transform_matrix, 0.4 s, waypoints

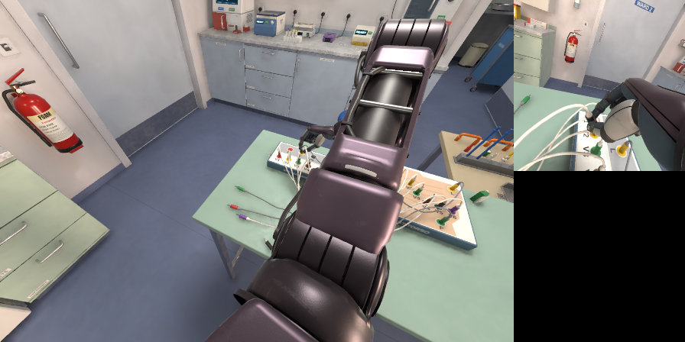R 231 -565 988, 34 35 -87, 93 -26 26, 0, tips 14 31 104, 17 48 104, 6 38 53, -8 36 47, -18 35 43. Base. Head -56 48. Camera 93 -70 1413, 37 -56 -74, -83 -55 0
matrix: 0.132 0.932 0.337 0.231 0.901 -0.255 0.352 -0.565 0.414 0.257 -0.873 0.988; gripper: 0.000; thumb: 0.014 0.031 0.104; index: 0.017 0.048 0.104; middle: 0.006 0.038 0.053; ring: -0.008 0.036 0.047; little: -0.018 0.035 0.043
base: 0.000 0.000 0.000
head: -0.986 0.830

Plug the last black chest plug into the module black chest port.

matrix: 0.449 0.749 0.487 0.180 0.607 -0.656 0.449 -0.599 0.655 0.094 -0.749 0.981; thumb: 0.019 0.050 0.095; index: 0.017 0.030 0.096; middle: 0.005 0.038 0.053; ring: -0.009 0.036 0.047; little: -0.018 0.036 0.043
